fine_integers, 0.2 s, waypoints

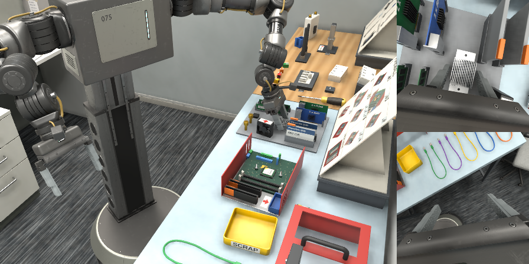R 480 -359 233, 46 9 -88, 20 -98 0, 110. L 450 452 30, 39 19 -90, 43 -90 0, 60. Base. Camera 1223 -523 857, -66 48 -58, 61 79 -3
48039,-35873,23326,-29905,-2950,-7403,11000,45014,45241,3022,-28995,-6498,-6557,6002,0,0,0

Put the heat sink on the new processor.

48046,-35892,23313,-29905,-2949,-7401,11000,45017,45227,2989,-29008,-6491,-6559,5602,-6,0,-3
